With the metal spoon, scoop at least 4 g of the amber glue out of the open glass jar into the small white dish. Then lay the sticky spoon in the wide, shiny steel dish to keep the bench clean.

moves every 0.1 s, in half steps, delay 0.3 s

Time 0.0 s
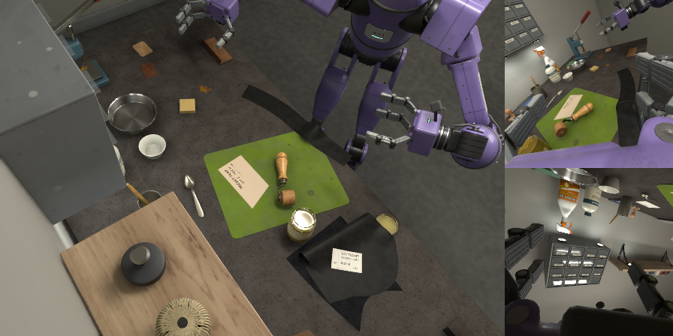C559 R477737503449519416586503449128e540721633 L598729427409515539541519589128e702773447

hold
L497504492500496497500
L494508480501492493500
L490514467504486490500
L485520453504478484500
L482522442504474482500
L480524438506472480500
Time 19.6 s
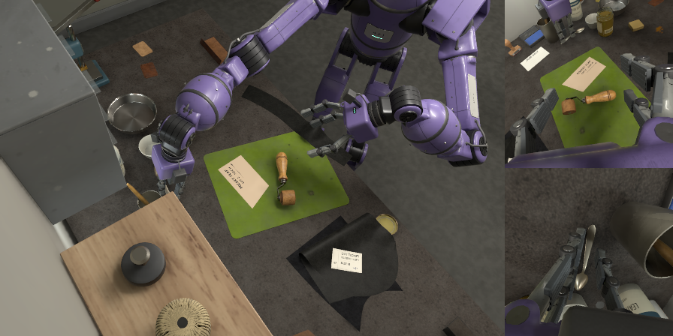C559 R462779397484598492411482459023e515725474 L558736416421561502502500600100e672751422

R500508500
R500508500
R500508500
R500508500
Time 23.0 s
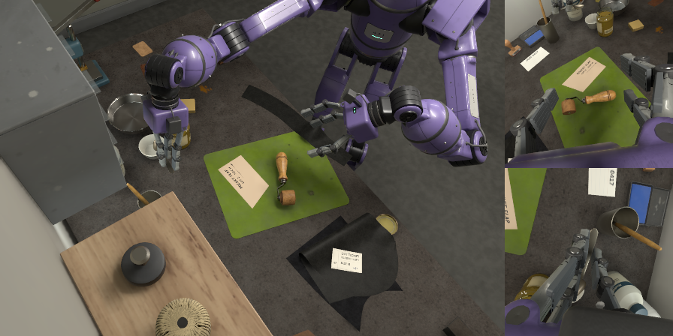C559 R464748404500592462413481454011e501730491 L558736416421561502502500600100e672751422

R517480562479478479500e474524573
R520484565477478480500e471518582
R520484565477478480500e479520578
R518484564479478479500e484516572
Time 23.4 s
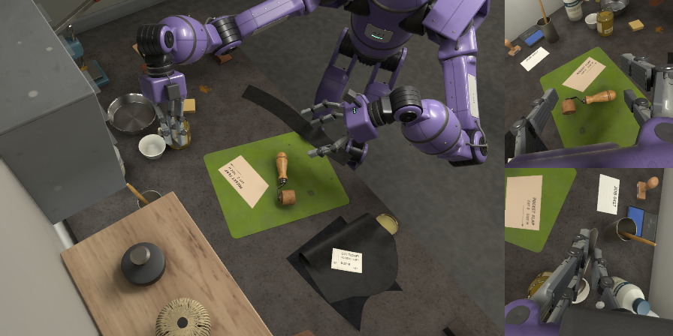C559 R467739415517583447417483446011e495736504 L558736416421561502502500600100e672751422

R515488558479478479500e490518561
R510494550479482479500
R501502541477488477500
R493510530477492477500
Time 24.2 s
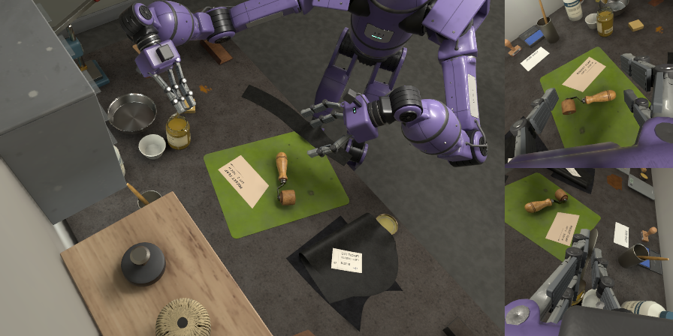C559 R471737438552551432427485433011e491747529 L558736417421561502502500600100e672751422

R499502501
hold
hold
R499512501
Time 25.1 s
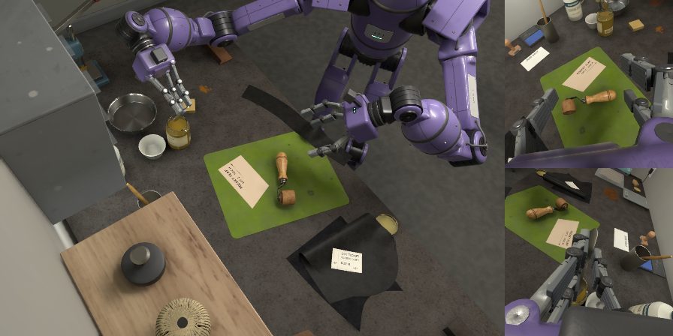C559 R469741439557542429426487433011e494753530 L558736416421561502502500600100e672751422

R497532503
R499530501
R500526500
R500520500
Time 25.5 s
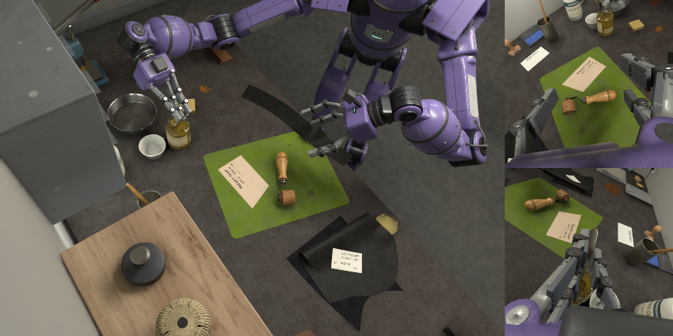C559 R468750440557542429427487433011e495756531 L558736416421561502502500600100e672751422

R500510500
hold
hold
hold
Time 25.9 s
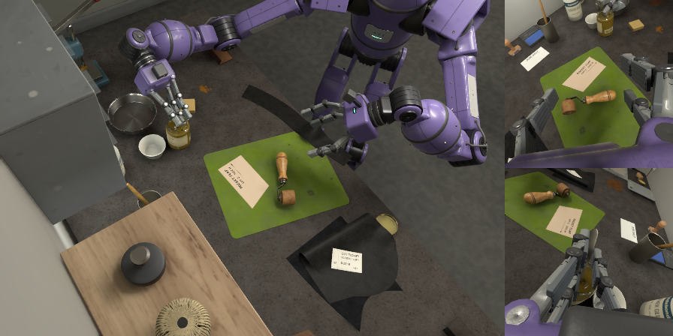C559 R468756440557542429426487434011e496759532 L558736416421561502502500600100e672751422

hold
R500496500501500501500
R504476496507500507500
R513454490511500514500
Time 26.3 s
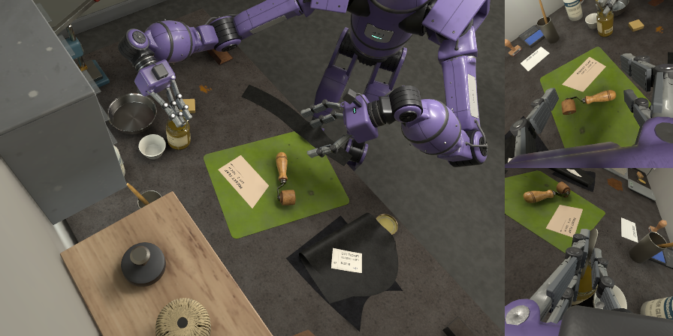C559 R468756440557542429426487434011e496759532 L558736416421561502502500600100e672751422

R518450485517500520500
R520460483520500523500
R518480485520500526500
R517496486520500526500
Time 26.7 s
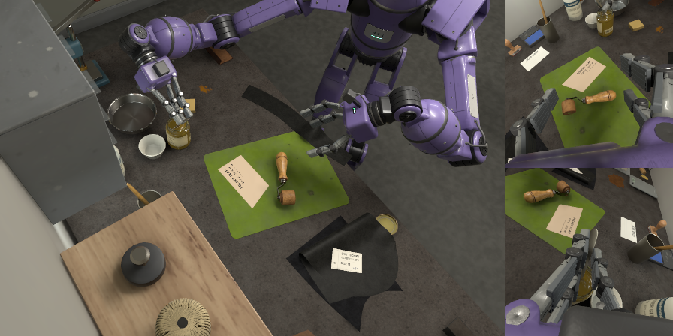C559 R469751439554548431427486433011e495755532 L558736416421561502502500600100e672751422

R516504487520500523500
R516504487521500524500
R514504489520500526500e487462496
R514504489520500526500e486454500
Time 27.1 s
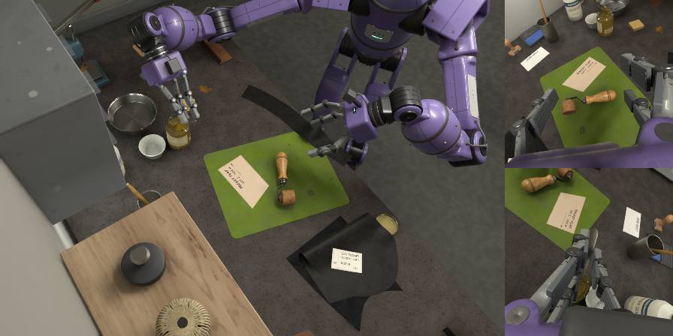C559 R474746436543568440430483431011e491748530 L558736416421561502502500600100e672751422

R510510493521500524500e489458494
R509512494521500524500
R506514494520500526500e493466484
R506512494520500526500e493460487
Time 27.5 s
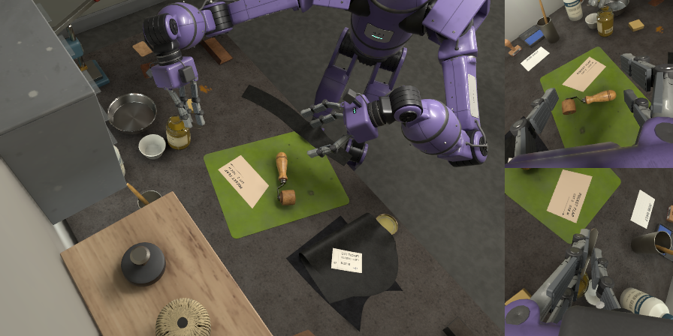C559 R477747433528583452433481428011e489740528 L558736416421561502502500600100e672751422

R507512496521500524500e496464482
R507512496521500524500e499468476
R506514494520500526500e499466476
R506510494518500524500e500464477
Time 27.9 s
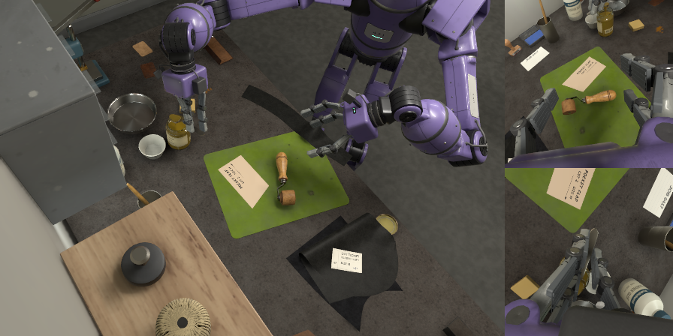C559 R478750432511594467437481425011e487732525 L558736416421561502502500600100e672751422

R503506497511500514500e500476486
R501500499
hold
R500500500
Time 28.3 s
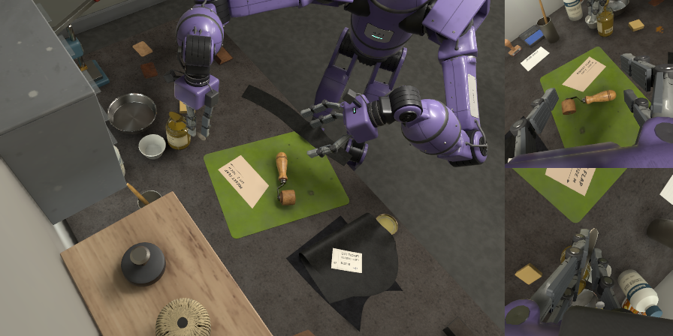C559 R480753431493598482441481422011e487724520 L558736416421561502502500600100e672751422

hold
hold
hold
hold
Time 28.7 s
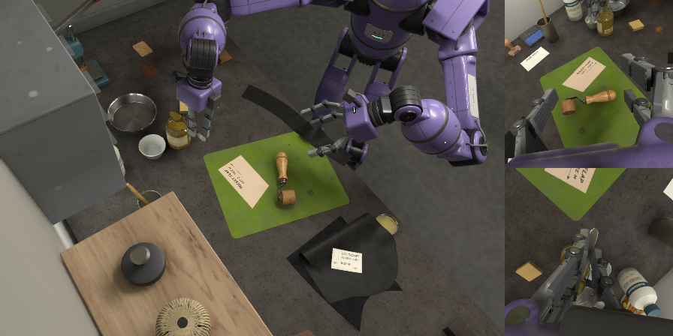C559 R480753430491598483441481422011e487723519 L558736416421561502502500600100e672751422

hold
hold
R492500494500506500500
R482498490500514500500
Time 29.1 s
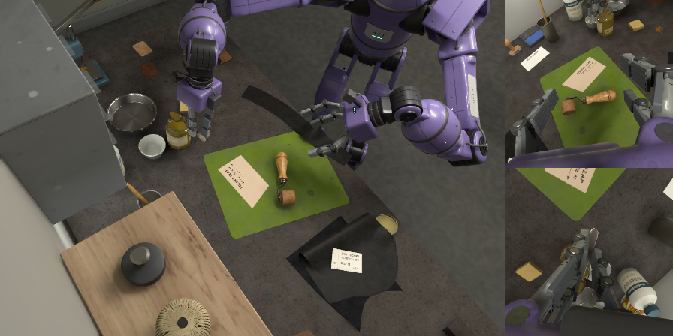C559 R480753430491598483441481422011e487723519 L558736416421561502502500600100e672751422

R470498484500524500500
R462498479500530500500
R456500476501534501500
R455498474500538503500
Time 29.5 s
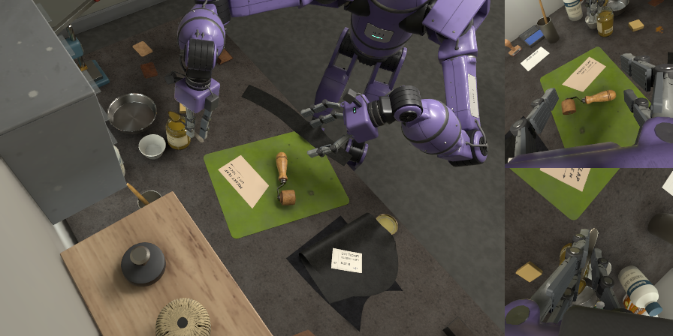C559 R478753429490598484437481425011e488723518 L558736416421561502502500600100e672751422

R455498474499538501500
R452498474499538501500
R452498474500538503500
R452500474500538503500
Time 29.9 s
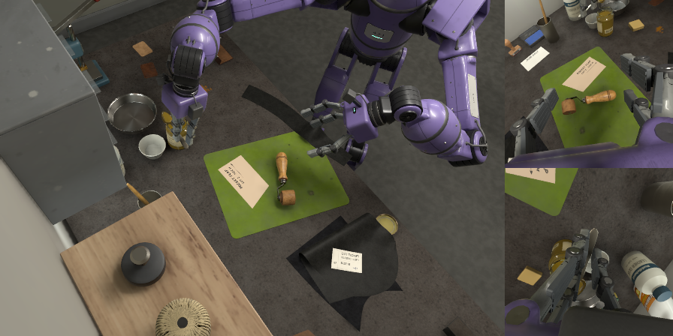C559 R469753424487598487420482443011e490722510 L558736416421561502502500600100e672751422

R453506476500538503500
R455512480500536503500
R459516484499532507500
R465518490499528513500
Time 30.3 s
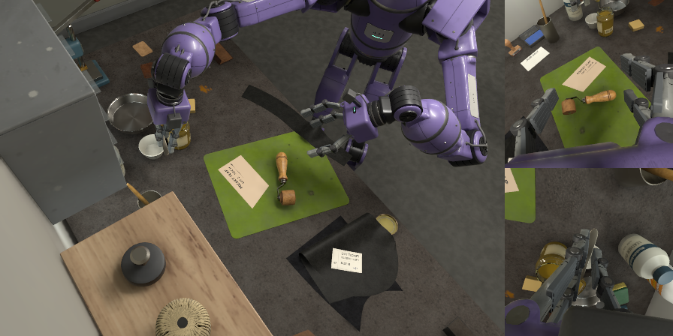C559 R458753419484598492407482468011e494719500 L558736416421561502502500600100e672751422

R475514494497520523500
R487510496496512530500
R496508499494506534500
R503506500496504535500
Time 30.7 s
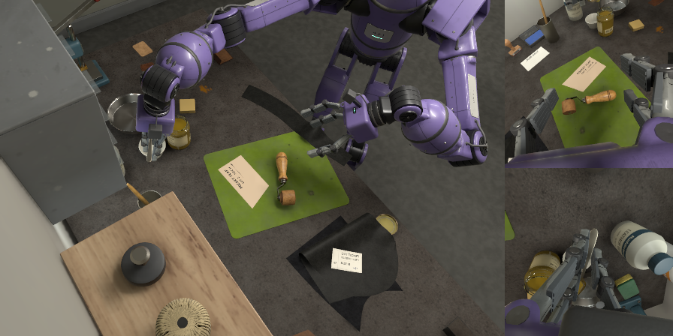C559 R450756415478598496403478492011e499717491 L558736416421561502502500600100e672751422

R503506500496502535500
R504504499497502537500
R503504500497502537500
R503504500497502537500
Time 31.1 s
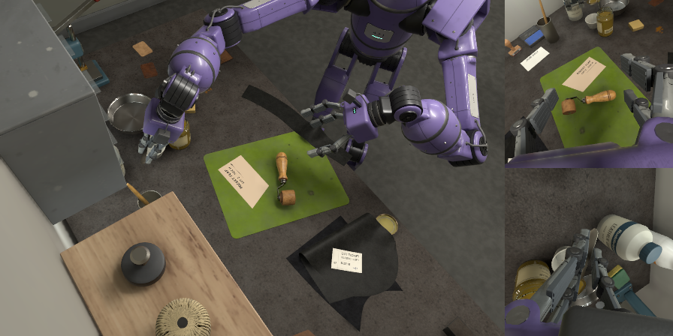C559 R448758415454589495411454500011e496723498 L558736416421561502502500600100e672751422

R503504500496504535500
R504504499496504535500
R504504499497504537500
R503504500497504537500
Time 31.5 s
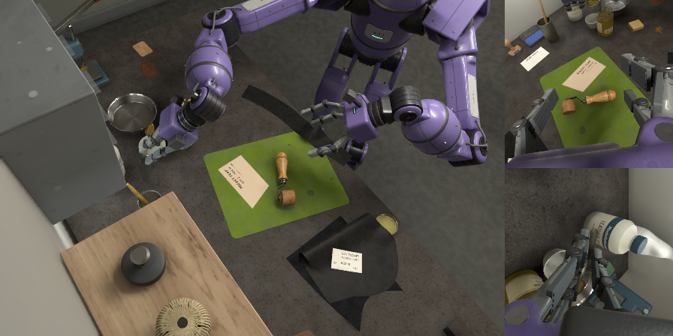C559 R449759415431572493428431502011e494727502 L558736416421561502502500600100e672751422

R501502499496504538500
R500500500497504540500e509514489
R501502499498506538500
R501502499498506535500
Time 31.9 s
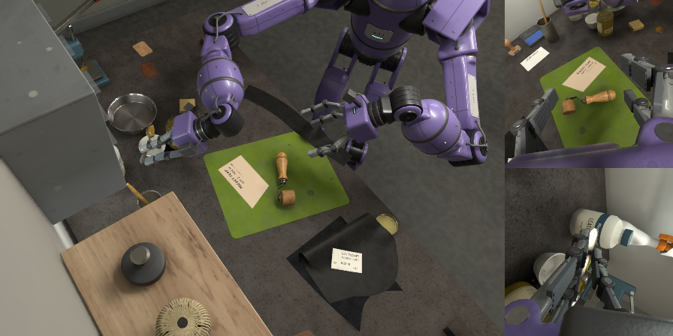C559 R450759415414550494449414507011e495732502 L558736416421561502502500600100e672751422

R500502500497506534500
R501502501497504531500
R501500501498504524500
R501500499500502517500
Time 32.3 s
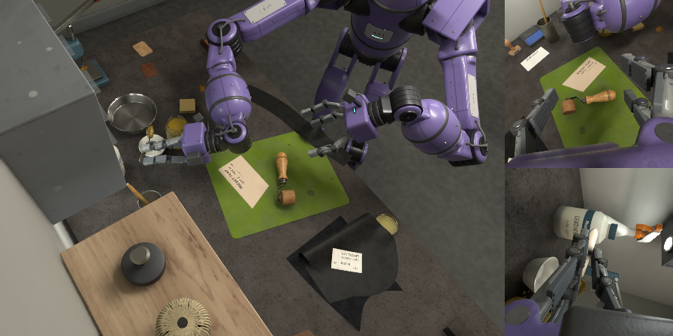C559 R450760414403523497476403510011e498736499 L558736416421561502502500600100e672751422

R501500499499502510500
hold
hold
hold
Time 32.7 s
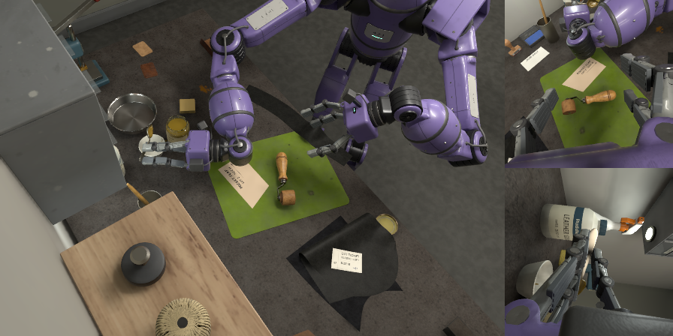C559 R450760414400504499496401512011e500739497 L558736416421561502502500600100e672751422

R500500500501500501500
hold
hold
hold
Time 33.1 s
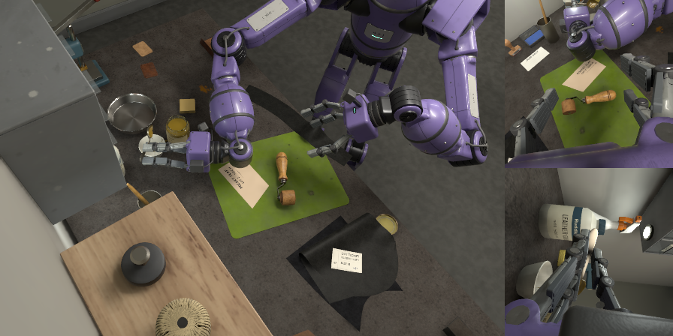C559 R450760414400503500497401512011e501740496 L558736416421561502502500600100e672751422

hold
hold
hold
hold
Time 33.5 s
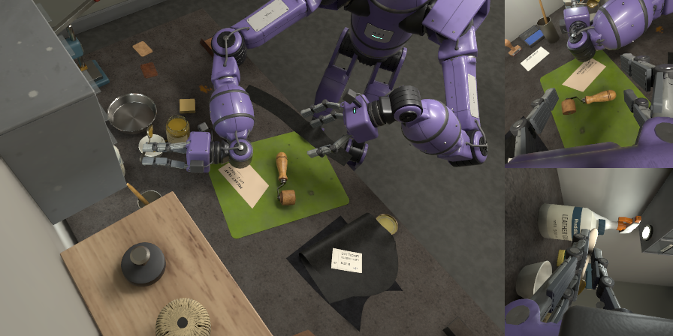C559 R450760414400502500498401512011e501740496 L558736416421561502502500600100e672751422

R499500501499500501500
hold
hold
hold
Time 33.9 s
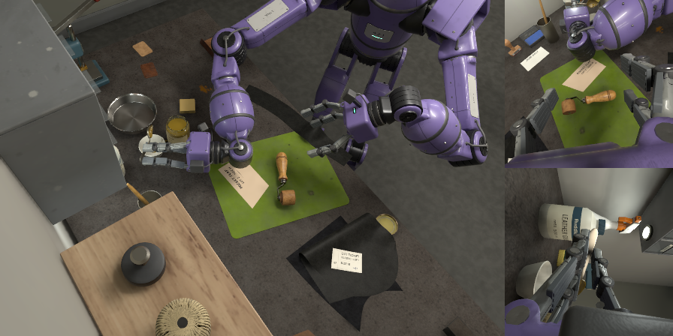C559 R450760414400502500498401512011e501740496 L558736416421561502502500600100e672751422

R500500500501500501500
hold
hold
hold
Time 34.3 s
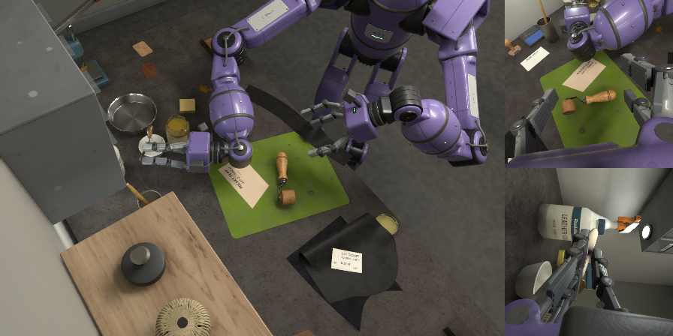C559 R450760414400502500498401513011e501740496 L558736416421561502502500600100e672751422

hold
hold
hold
hold
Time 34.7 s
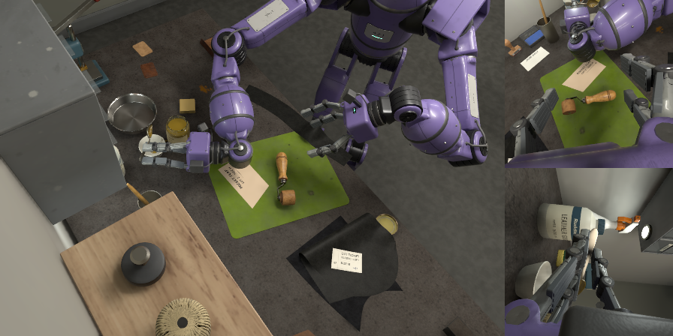C559 R450760414400501500499401512011e501740496 L558736416421561502502500600100e672751422

hold
hold
hold
R500500500500500503500
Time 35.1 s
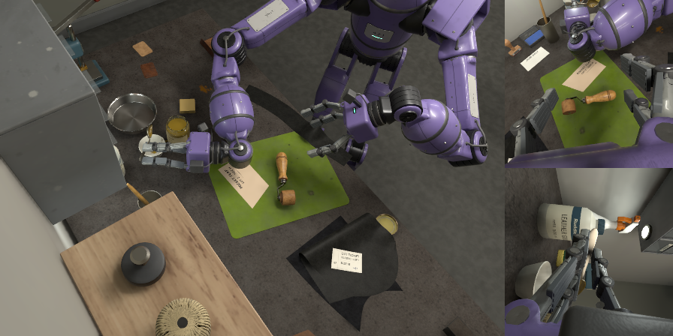C559 R450760414400501500499401512011e501740496 L558736416421561502502500600100e672751422

hold
hold
R500500500
hold
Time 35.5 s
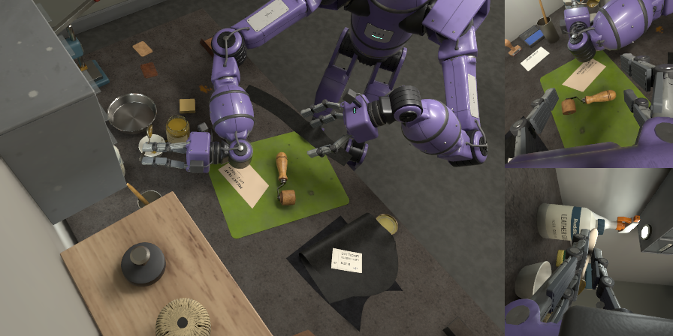C559 R450760414400500500500401512011e501740496 L558736416421561502502500600100e672751422

hold
hold
hold
hold
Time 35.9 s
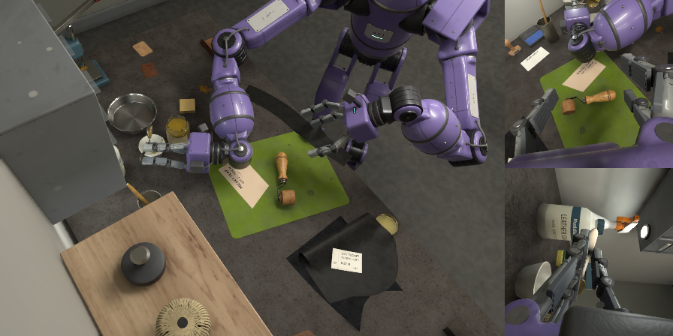C559 R450760414400500500500401512011e501740496 L558736416421561502502500600100e672751422

hold
R500500500501500493500
R500498500503500486500
R499496501504498479500
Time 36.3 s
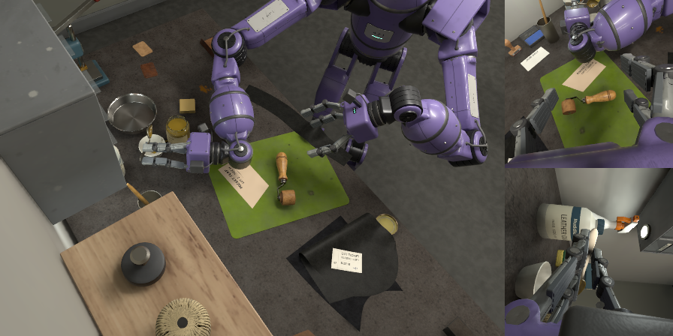C559 R450760414400500500500401512011e501740496 L558736416421561502502500600100e672751422

R497498500506498472500
R497498500504498467500
R499496499504496465500
R500496500506496463500e486470511
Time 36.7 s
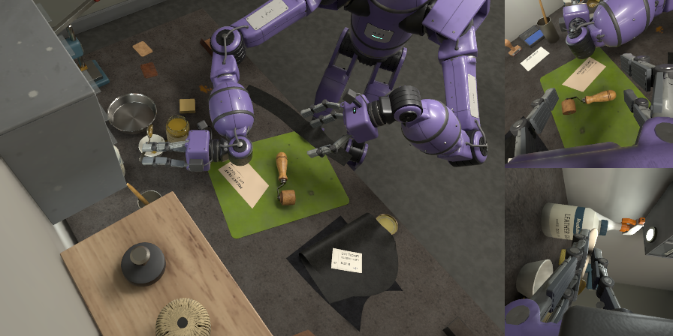C559 R450760414400509499491401510011e500738497 L558736416421561502502500600100e672751422

R499496501507498465500
R497496500507498465500
R497498500506496463500
R499496501506496463500
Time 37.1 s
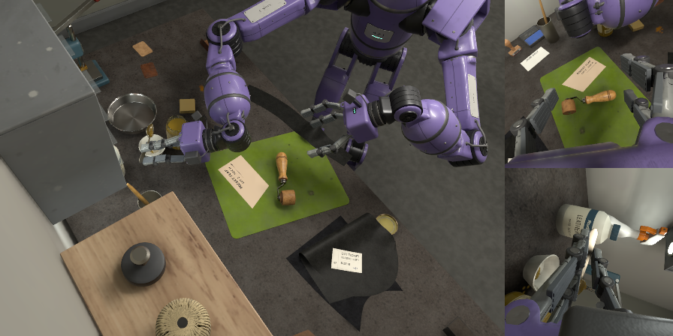C559 R450759414406535498465407506011e497733499 L558736416421561502502500600100e672751422

R500496503506496463500
R500494503504494465500
R503490503502492467500
R507484504497490469500
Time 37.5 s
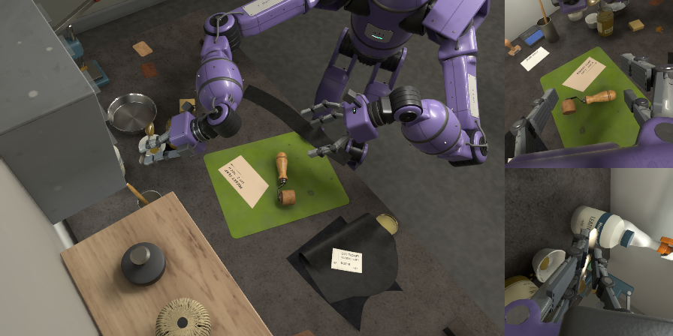C559 R449758415420559498441420500011e496729500 L558736416421561502502500600100e672751422

R513478507492486469500
R516474510487482470500
R516472510486482472500
R517472509486482472500
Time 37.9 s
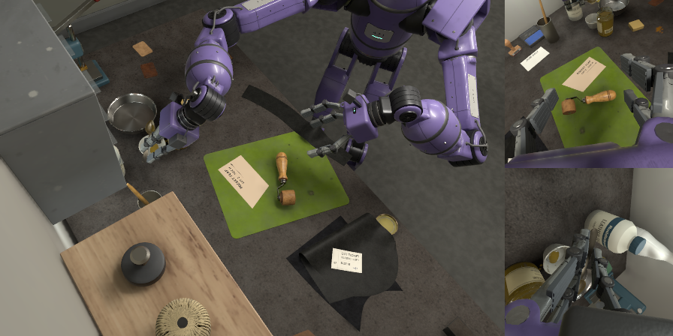C559 R450756415438578495422437495011e494725501 L558736416421561502502500600100e672751422

R517472509485480473500
R517472511486480474500
R518472513486480474500
R518476513485478476500
